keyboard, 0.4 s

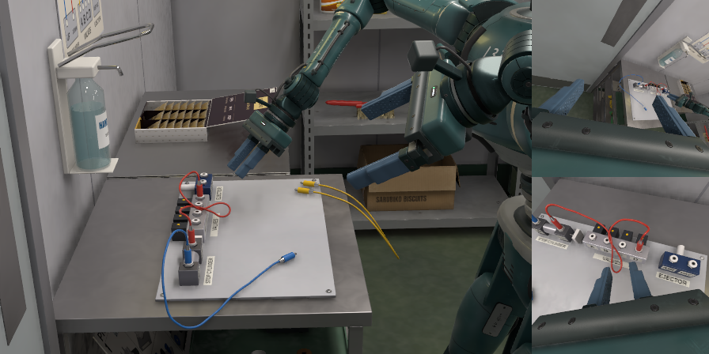R -77 677 1630, -66 70 -27, -47 -11 88, 28. L 109 349 909, -75 53 40, 22 -37 90, 110. Base. Camera 795, -1 39 92, 100 3 0

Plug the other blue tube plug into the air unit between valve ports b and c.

R> d23 r6 s43 i13 q1 l17
